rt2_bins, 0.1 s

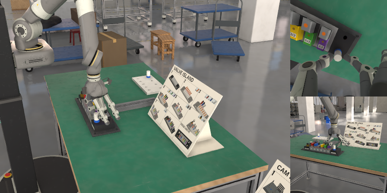R 250 -449 92, 0 0 -100, 28 -96 0, 30, tips 0 -28 176, 30 124 157, 0 26 178, -30 122 159. Base. Camera -181 -1741 809, 43 80 -42, 88 -47 0

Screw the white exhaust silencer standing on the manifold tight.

0 128 128 129 128 128 172 205 128 128 128 128 128 128 128 128 128 128 128 128 128 128 128
